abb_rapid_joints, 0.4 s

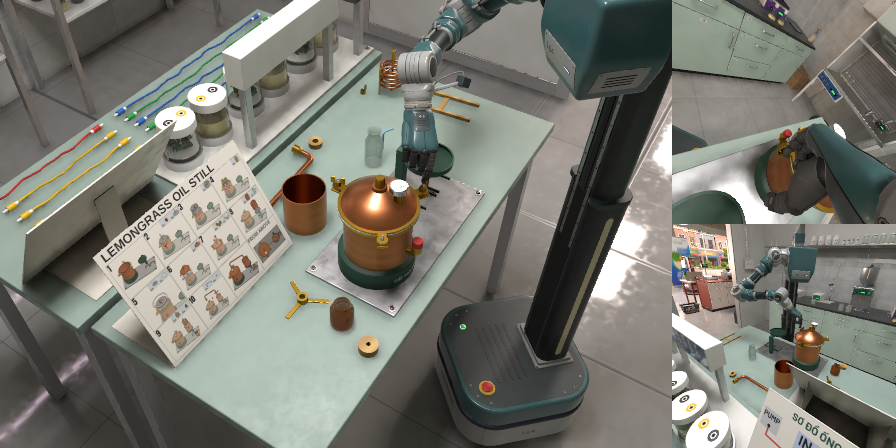R joints 15 47 -43 127 61 -66 -31, 338 -58 222, 1 -1 -100, 12 99 -1, 39, tips 15 8 125, 13 81 126, 6 43 74, -10 40 66, -21 39 60. Torso joints 896. Base. Camera 744 1029 1250, -13 -68 -73, -98 20 -1
MoveAbsJ [14.8,47.4,-43.1,126.5,61.0,-66.3,-30.7], vmax, fine, tool0;
g_MoveTo 39.4;
Set_thumb [15.1,7.7,124.8];
Set_index [12.9,81.1,125.6];
Set_middle [6.1,43.1,74.0];
Set_ring [-9.8,40.2,65.9];
Set_little [-21.1,38.8,59.7];
Set_torso [895.9];
Set_base [0.0,0.0,0.0];

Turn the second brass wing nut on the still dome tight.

MoveAbsJ [17.9,48.4,-42.2,124.7,67.8,-68.2,-34.4], vmax, fine, tool0;
g_MoveTo 50.2;
Set_thumb [15.1,7.6,124.8];
Set_index [25.3,102.5,123.6];
Set_middle [6.5,43.1,73.6];
Set_ring [-9.9,40.4,65.4];
Set_little [-20.8,38.7,59.7];
Set_base [-0.4,0.2,0.1];
